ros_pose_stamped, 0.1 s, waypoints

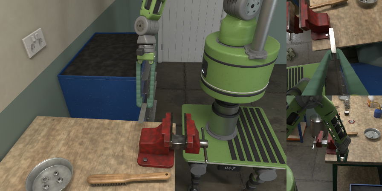R 482 328 70, 2 39 -92, 100 -1 1, 16. Camera 365 1061 646, 13 -80 -58, -99 -13 -5
pose: {position: {x: 0.4820, y: 0.3279, z: 0.0703}, orientation: {x: -0.696, y: -0.690, z: -0.146, w: 0.136}}
gripper: {position: 0.0163}

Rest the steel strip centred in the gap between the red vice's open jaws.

pose: {position: {x: 0.3781, y: 0.3254, z: 0.0697}, orientation: {x: -0.695, y: -0.691, z: -0.141, w: 0.139}}
gripper: {position: 0.0000}
